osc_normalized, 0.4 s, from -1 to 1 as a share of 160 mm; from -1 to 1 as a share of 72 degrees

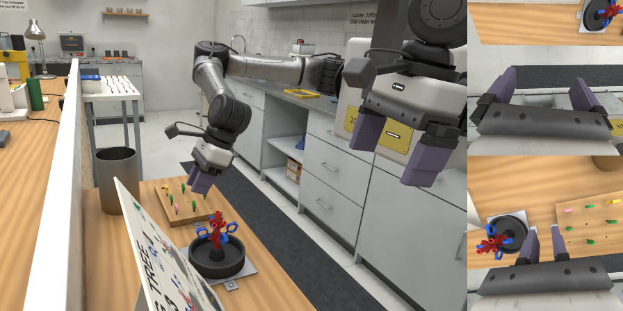R 527 -61 971, 40 -1 -91, -1 -100 0, 24. L 388 296 1159, 16 -7 -99, -16 -99 4, 94. Camera 728 566 1306, -39 -85 -37, -92 40 4

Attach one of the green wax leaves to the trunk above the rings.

[-0.012, -0.213, -0.012, 0.061, -0.130, 0.571, 0.48, 0.000, 0.000, 0.000, 0.000, 0.000, 0.000, -1.00]
